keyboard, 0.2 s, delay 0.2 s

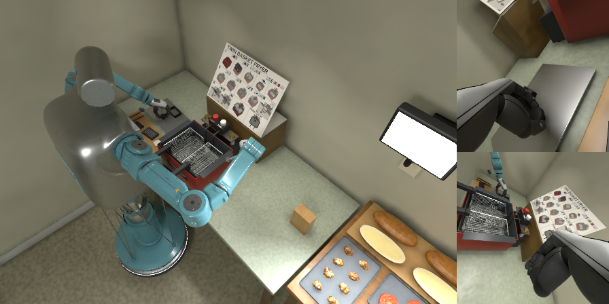R 59 1007 756, 0 100 0, -3 0 100, 0, tips 21 44 81, 17 48 124, 6 44 75. L -403 1297 1309, 0 100 0, -95 0 -32, 26, tips 16 -26 124, 22 -67 125, 4 -67 125. Base. Camera 2139, -1 78 62, 100 1 0

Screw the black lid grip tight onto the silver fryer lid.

L> q9 z4 thumb 0 1 0 index 0 -3 0 middle 1 -3 0
